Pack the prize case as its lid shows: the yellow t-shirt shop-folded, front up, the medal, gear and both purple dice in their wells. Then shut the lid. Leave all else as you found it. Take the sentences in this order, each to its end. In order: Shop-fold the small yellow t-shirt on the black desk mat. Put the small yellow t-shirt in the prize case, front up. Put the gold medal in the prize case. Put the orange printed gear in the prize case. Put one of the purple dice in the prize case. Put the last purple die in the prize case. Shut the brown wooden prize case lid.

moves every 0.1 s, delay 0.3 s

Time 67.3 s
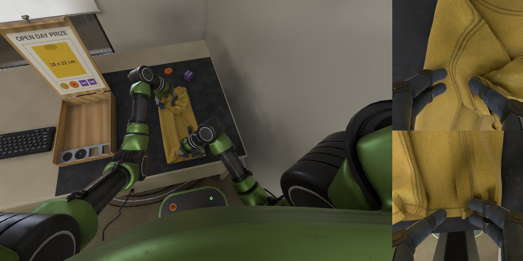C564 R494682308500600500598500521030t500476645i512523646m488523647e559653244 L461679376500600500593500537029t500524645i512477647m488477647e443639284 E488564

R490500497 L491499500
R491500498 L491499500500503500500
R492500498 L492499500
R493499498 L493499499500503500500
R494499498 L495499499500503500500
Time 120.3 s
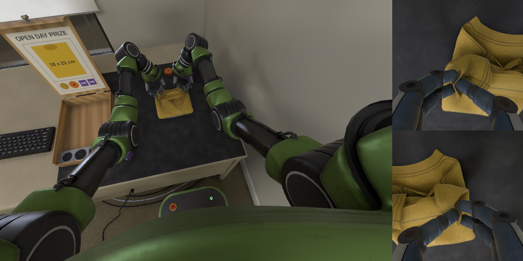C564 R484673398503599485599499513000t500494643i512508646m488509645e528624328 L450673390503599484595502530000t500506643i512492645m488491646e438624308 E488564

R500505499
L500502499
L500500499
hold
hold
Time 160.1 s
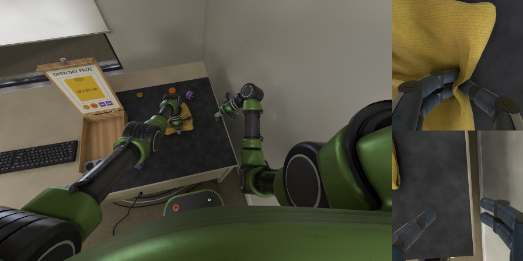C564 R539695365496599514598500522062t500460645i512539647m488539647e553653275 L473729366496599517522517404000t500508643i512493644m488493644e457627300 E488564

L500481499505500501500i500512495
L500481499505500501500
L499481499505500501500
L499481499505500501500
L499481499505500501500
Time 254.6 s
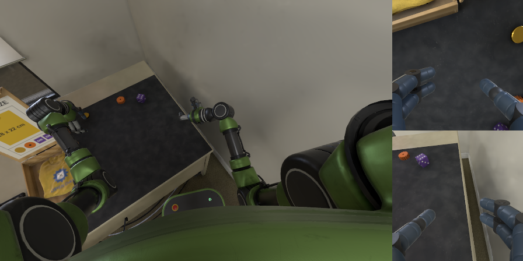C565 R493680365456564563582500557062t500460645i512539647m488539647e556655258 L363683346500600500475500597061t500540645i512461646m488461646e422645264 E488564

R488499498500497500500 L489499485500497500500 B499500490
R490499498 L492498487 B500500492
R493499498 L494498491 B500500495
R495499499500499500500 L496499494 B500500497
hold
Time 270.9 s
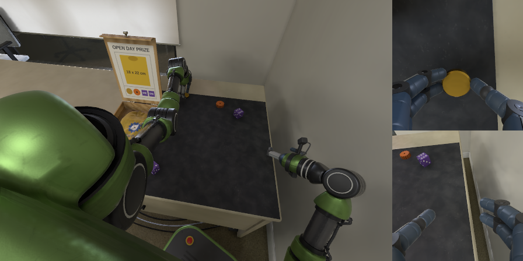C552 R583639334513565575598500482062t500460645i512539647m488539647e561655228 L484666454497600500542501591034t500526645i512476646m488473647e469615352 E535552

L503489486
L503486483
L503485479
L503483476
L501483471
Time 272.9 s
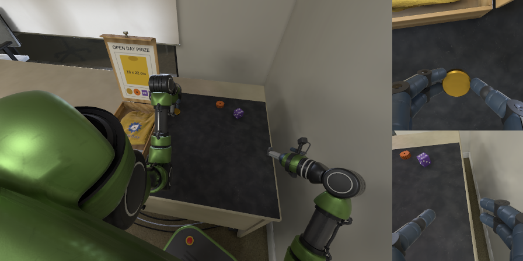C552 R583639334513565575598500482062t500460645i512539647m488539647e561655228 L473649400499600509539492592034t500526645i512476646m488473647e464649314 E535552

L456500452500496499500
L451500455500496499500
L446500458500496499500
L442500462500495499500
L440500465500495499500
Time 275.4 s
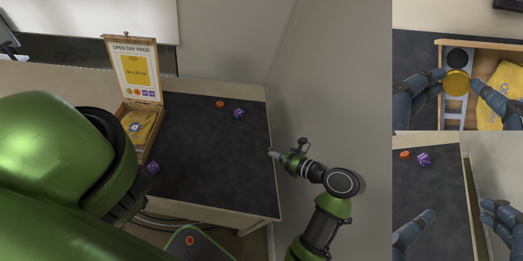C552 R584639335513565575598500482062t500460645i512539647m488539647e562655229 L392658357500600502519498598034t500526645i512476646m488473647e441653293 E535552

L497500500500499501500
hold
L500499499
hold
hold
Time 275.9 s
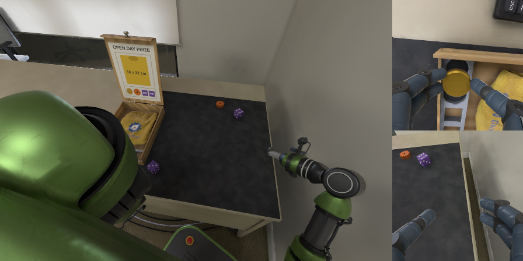C552 R584639335513565575598500482062t500460645i512539647m488539647e562655229 L388659358500600501518499598034t500526645i512476646m488473647e438653294 E535552

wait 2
L500500499
L499501499
L498503500
L498505500500501499500
L498507500
L498508500
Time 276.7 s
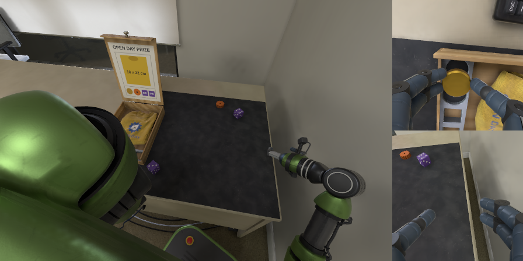C552 R584639335513565575598500482062t500460645i512539647m488539647e562655229 L388659358499600501518499598034t500526645i512476646m488473647e439653294 E535552

L498509499
L499509499
L500509499
L500509499
L500508499
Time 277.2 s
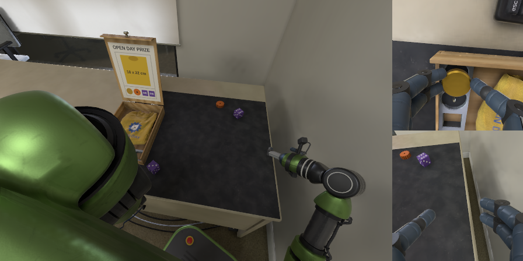C552 R584639335513565575598500482062t500460645i512539647m488539647e562655229 L387663359500600501518499598034t500526645i512476646m488473647e439653293 E535552

L500506499
hold
hold
hold
hold
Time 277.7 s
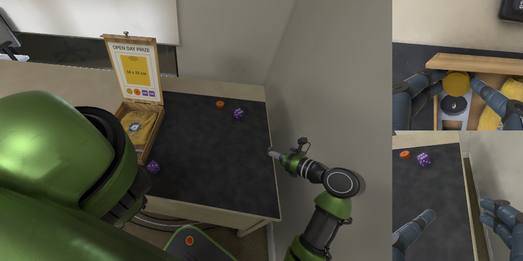C552 R584639335513565575598500482062t500460645i512539647m488539647e562655229 L387666359500600501518499598034t500526645i512476646m488473647e440653292 E535552

L501499499
L501500499499499500500
L501502499
L500503499
L500503499
L500503499
hold
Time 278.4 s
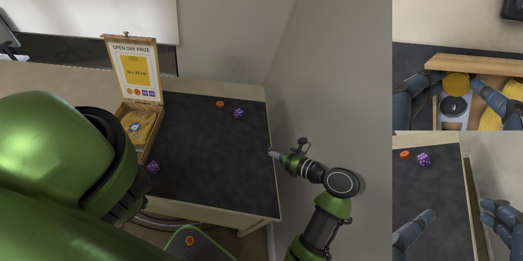C552 R584639335513565575598500482062t500460645i512539647m488539647e562655229 L387667359500600500518500598034t500526645i512476646m488473647e441654292 E535552

L501503498
L501503498
L500499499
L500498499
hold
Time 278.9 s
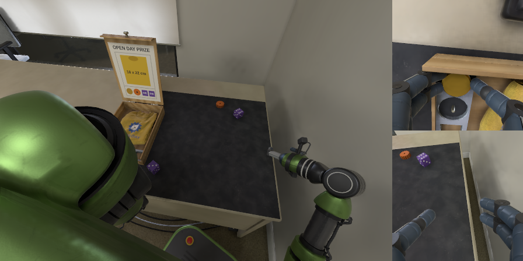C552 R584639335513565575598500482062t500460645i512539647m488539647e562655229 L387668359500600500518500598033t500526645i512477646m488474646e441654292 E535552

hold
L500498498
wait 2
L500498498
Lt500492498i500505498m500508498
L500498497501500500500t500496499i500502499m500503499
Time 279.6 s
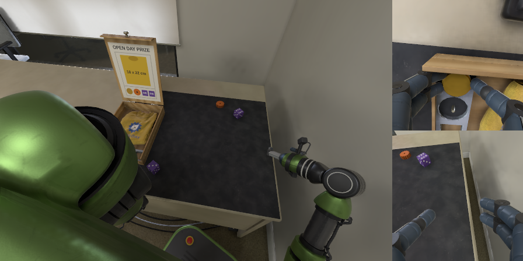C552 R584639335513565575598500482062t500460645i512539647m488539647e562655229 L387668359500600500518500598033t500526645i512477646m488474647e441654292 E535552

Lt500501500i500499500m500499500
Lt500502500i500498500m500498500
Lt500502500i500497500m500497500
hold
hold
Lm500497501
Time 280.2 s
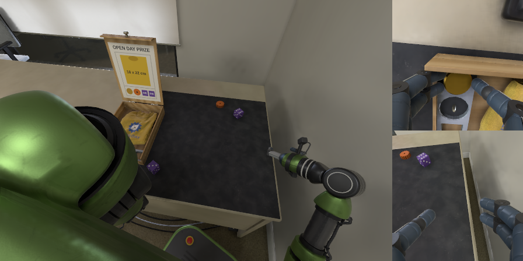C552 R584639335513565575598500482062t500460645i512539647m488539647e562655229 L387668358500600500517500598037t500528646i512475646m488474646e441654292 E535552

Lt500501500m500496501
L500499499
Lm500495501
L500499499
hold
Lm500495500
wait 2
L500497499
L501496499m500497501
L501493499
L501491499m500500501
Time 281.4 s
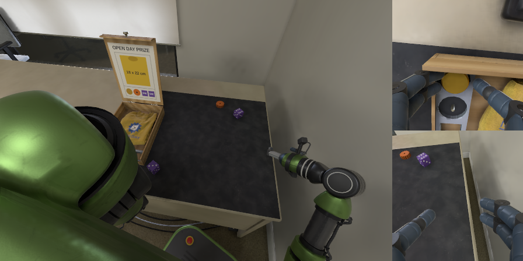C552 R584639335513565575598500482062t500460645i512539647m488539647e562655229 L387668358500600500517500598041t500530646i512473646m488470646e441654292 E535552

L502488500m500503500
L502487500t500502500i500496501m500501500
L503486500m500501499
L504486500t500504500i500494501m500498500
L506486500t500505500i500494501m500496500
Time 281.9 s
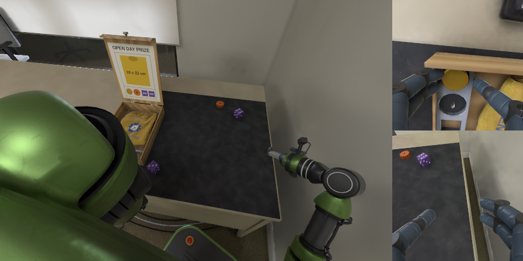C552 R584639335513565575598500482062t500460645i512539647m488539647e562655229 L387665358500600500517500598042t500530646i512473646m488468647e440653292 E535552

L508486500t500504500i500496500m500497500
L510486500t500506500i500493500m500494500
L511486499t500503500i500496500m500497500
L512487500t500507500i500493500m500493500
L512488500t500503500i500497500m500496500
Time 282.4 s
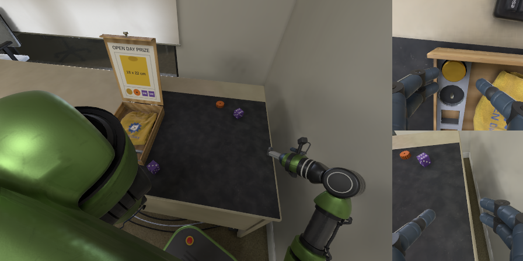C552 R584639335513565575598500482062t500460645i512539647m488539647e562655229 L389660359500600500518500598052t500535646i512466647m488466647e439653294 E535552

L510490500500501500500t500506500i500495500m500494500
L508493499
L505495499t500503500
L503497499500500500500
hold
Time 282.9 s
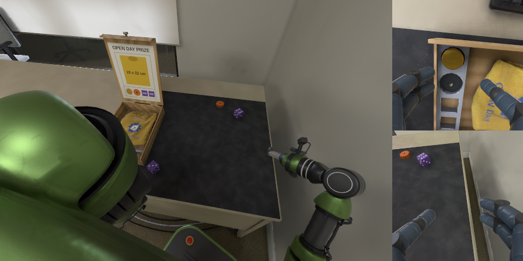C552 R584639335513565575598500482062t500460645i512539647m488539647e562655229 L394656359500600500518500598066t500542646i512459647m488459647e440653295 E535552

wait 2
L499500499t500498500i500502500m500502500
L498500498t500494500i500504500m500504500
L496500498t500499500i500501500m500501500
L495501498t500495500i500504500m500504500
L494501497
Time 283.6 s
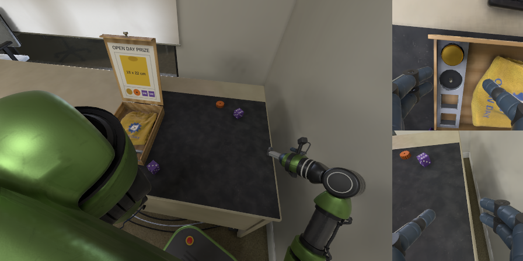C552 R584639335513565575598500482062t500460645i512539647m488539647e562655229 L394655359500600500518500598069t500544646i512458647m488457647e440653295 E535552

L493502497t500495500i500509500m500509500
L493503497t500495500i500505500m500505500
L492504497t500491500i500508500m500508500
L493505497t500495500
L493505497t500492500i500509500m500509500
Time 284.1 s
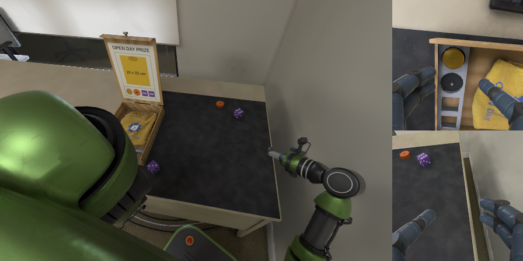C552 R584639335513565575598500482062t500460645i512539647m488539647e562655229 L393656359500600500518500598058t500538646i512463647m488463647e439653295 E535552

L494505498500499500500t500498499i500502499m500502499
L495505498t500494499i500504499m500504499
L496506498t500496500i500504500m500504500
L496506498t500489500i500511500m500512500
L497507498t500490500i500511500
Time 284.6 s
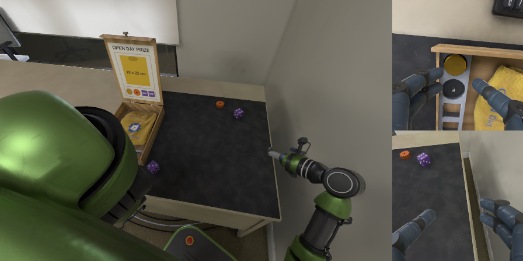C552 R584639335513565575598500482062t500460645i512539647m488539647e562655229 L390658358500600500518500598039t500529646i512473647m488472647e439653294 E535552

L497508498t500497499i500502499m500502499
L498508498t500498500i500502500m500502500
L498509498t500498500i500501500m500502500
L499508498t500494499i500506499m500506499
L499507499t500498500i500502500m500502500
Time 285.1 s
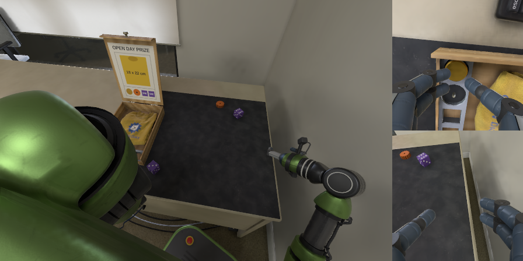C552 R584639335513565575598500482062t500460645i512539647m488539647e562655229 L388661358500600500517500598019t500518645i512482646m488482646e439653294 E535552

L500505499t500499500i500501500m500501500
L500504499t500496499i500503499m500504499
Lt500500501i500500501m500501500
Lt500496499i500503499m500503499
Lt500503501i500499501m500499501
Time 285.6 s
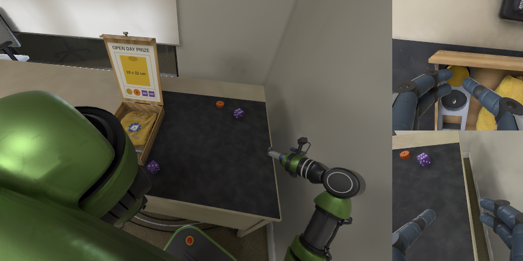C552 R584639335513565575598500482062t500460645i512539647m488539647e562655229 L388664358500600500517500598014t500516645i512484646m488484646e440653292 E535552

hold
Lt500503501
hold
hold
L500500499
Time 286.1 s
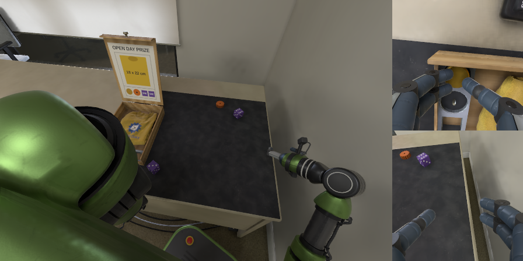C552 R584639335513565575598500482062t500460645i512539647m488539647e562655229 L388665358500600500517500599014t500516645i512485647m488485647e440653292 E535552

L500502499
L500503499
L500503499
L500503499
L501503499
L501503499
L501503499
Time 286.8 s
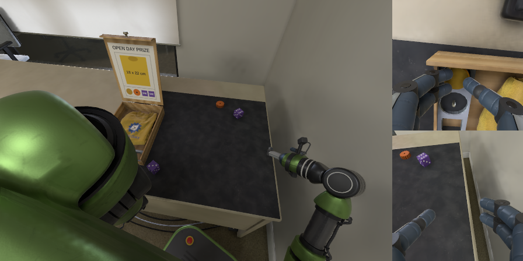C552 R584639335513565575598500482062t500460645i512539647m488539647e562655229 L388666358500600500517500599014t500516645i512485647m488485647e441654292 E535552

L500504499
L500504499
L500504499
L500505499
L500506499m500499500
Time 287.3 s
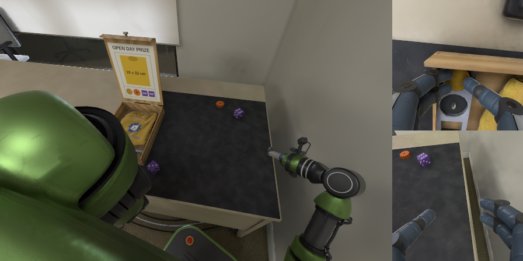C552 R584639335513565575598500482062t500460645i512539647m488539647e562655229 L388667358500600500517500598014t500516645i512485646m488485646e441654291 E535552

L500500499
Lt500499500
Lm500499501
Li500499501m500499501
hold
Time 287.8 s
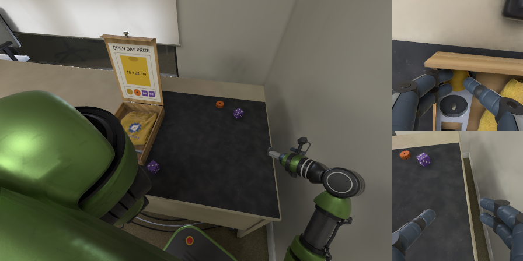C552 R584639335513565575598500482062t500460645i512539647m488539647e562655229 L387667358500600500517500598014t500517646i512486646m488486646e441654292 E535552

hold
L500497498t500498500
L501494498
L501490499500501500500
L502486499
L503482500t500501500
L504480500t500503500i500499500m500499500
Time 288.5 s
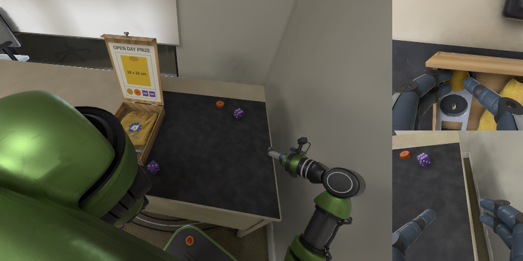C552 R584639335513565575598500482062t500460645i512539647m488539647e562655229 L388667358500600500517500598013t500516646i512485647m488485647e441654292 E535552

L506479501
L509479501501501500500t500504500i500497500m500497500
L516480502502502500500m500497500
L524481503503503500500t500503500i500497500m500497500
L534483504503504500500t500503500i500496500m500496500
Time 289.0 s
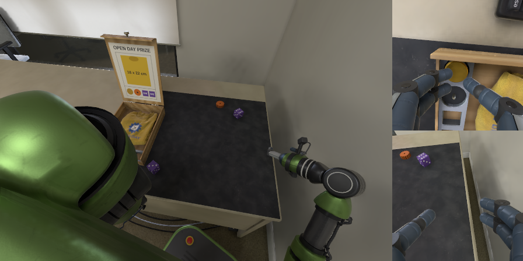C552 R584639335513565575598500482062t500460645i512539647m488539647e562655229 L389660358500600500518500598016t500517646i512484647m488484647e439653294 E535552

L543484506504505499500t500503500
L552486508504506499500t500504500i500496500m500496500
L558487511504506499500
L562489513504506499500t500504500i500495500m500495500
L563491514504505499500i500497500m500497500
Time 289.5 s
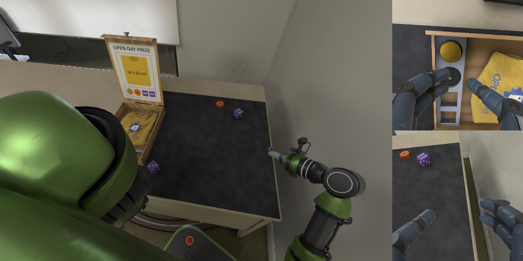C552 R584639335514565575598500482062t500460645i512539647m488539647e562655229 L400653360500600504523496597025t500522646i512479647m488479647e443654294 E535552

L561493515504505499500t500505500i500495500m500495500
L559496517503506499500t500503500m500497500
L557497520502507500500t500505500i500495500m500495500
L557498523501508500500t500503500m500497500
L556499526500508500500t500505500i500495500m500495500
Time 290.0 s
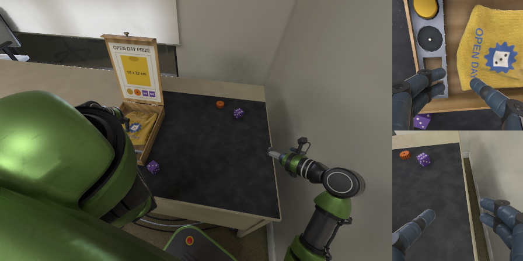C552 R584639335514565575598500482062t500460645i512539647m488539647e562655229 L423650366501600509530492595036t500527646i512474647m488474647e451655292 E535552

L557499530500509500500t500503500i500497500m500497500
L557499532500509500500t500505500i500495500m500495500
L558499535500509500500t500503500i500497500
L559499537500509500500t500505500i500495500m500495500
L559499538500509501500t500503500
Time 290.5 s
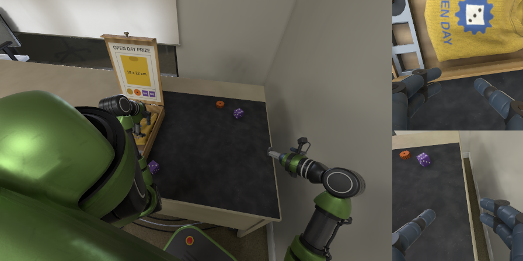C552 R584639335514565575598500482062t500460645i512539647m488539647e562655229 L445650376501600509539491592047t500533646i512468647m488469647e455655296 E535552

L559499539500508501500t500505500i500495500m500495500
L558499540500508501500
L558499539500508500500t500505500i500495500m500495500
L556499539500509500500
L555499538500509500500t500504500i500496500m500496500
